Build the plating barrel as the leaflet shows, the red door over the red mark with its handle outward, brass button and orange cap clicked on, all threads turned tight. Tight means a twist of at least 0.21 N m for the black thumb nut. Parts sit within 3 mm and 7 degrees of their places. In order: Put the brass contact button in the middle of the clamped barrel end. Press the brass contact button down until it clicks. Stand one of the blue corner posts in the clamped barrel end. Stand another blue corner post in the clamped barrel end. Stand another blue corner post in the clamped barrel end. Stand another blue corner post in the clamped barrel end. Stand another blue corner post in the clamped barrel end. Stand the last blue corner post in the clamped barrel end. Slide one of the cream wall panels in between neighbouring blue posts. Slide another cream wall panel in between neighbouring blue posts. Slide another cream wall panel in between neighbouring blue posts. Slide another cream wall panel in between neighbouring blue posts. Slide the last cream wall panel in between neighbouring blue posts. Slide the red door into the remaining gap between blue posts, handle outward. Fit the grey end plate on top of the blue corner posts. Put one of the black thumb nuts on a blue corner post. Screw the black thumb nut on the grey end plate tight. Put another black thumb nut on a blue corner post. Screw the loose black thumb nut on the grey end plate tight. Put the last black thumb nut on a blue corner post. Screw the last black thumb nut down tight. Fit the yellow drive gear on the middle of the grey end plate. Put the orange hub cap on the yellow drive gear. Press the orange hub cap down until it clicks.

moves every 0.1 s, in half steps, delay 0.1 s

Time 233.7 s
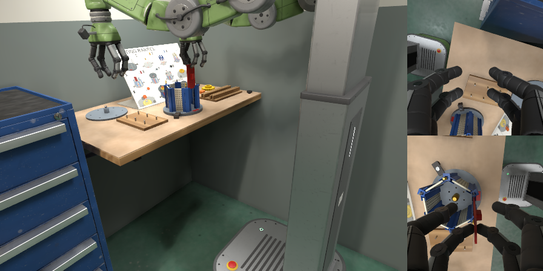C523 R485545541503600499580497440049t518468647i518532647m482508646r482492645e553500514 L423538466501600500409501542038t518527646i518473646m482474646r482527647e490500438

R503562500
R503570500
R504574499
R502570499
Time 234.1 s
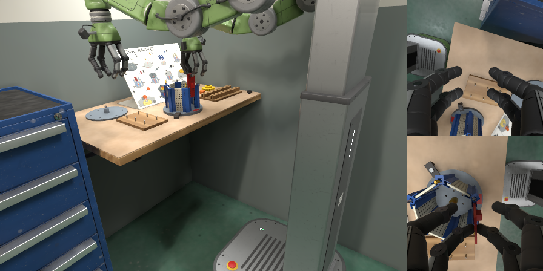C523 R485556541504600499578496438049t518468647i518532647m482508646r482492645e554506514 L423538466501600500409501542038t518527646i518473646m482474646r482527647e490500438

R502554499
R503534500
R504516499
hold
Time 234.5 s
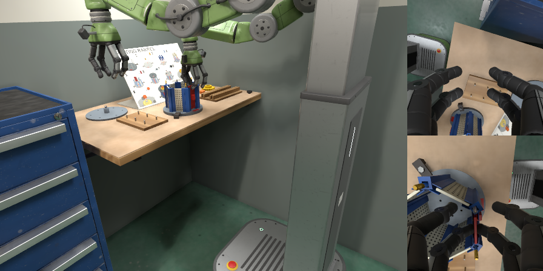C523 R485568541503600499578497438049t518468647i518532647m482508646r482492645e555511513 L423538466501600500409501542038t518527646i518473646m482474646r482527647e490500438

hold
hold
R503500500500502500500m500497499r500503499 L501498514501492502500
R503498500m500499500r500501500 L499498531501480502500
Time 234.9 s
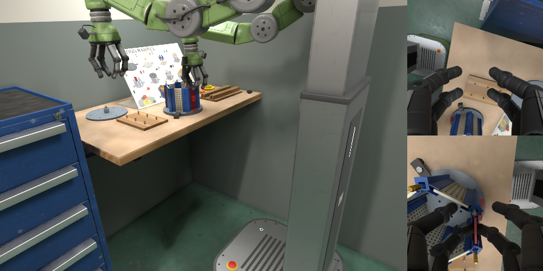C523 R485569541503600499578497438049t518468647i518532647m482508646r482492645e555511513 L423538466501600500409501542038t518527646i518473646m482474646r482527647e490500438

R501492502t500499500i500501500m500501500r500499500 L497498561498464501500
R503484500t500498500i500502500 L494498589498448501500
R503460500t500497500i500503500m500501499r500499499 L490498613501436502500
R507434505500502500500t500497500i500503500m500502500r500498500 L490498623501428502500
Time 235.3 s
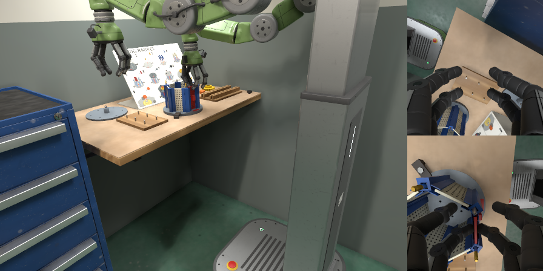C523 R485567541503600499577497437050t518467647i518533647m482509646r482491646e555511513 L422538478500600499402500519038t518527646i518473646m482474646r482527647e487498443

R518412519500508500500t500495500i500505500m500507500r500493500 L491496617501430502500
R533406535500516500500t500497500i500503500m500513501r500487501 L494496602501438502500
R550406557500524500500t500499500i500501500m500518501r500482501 L497496574502456503500
R567416575500532500500t500503500i500498500m500517501r500483501 L499498547502472503500
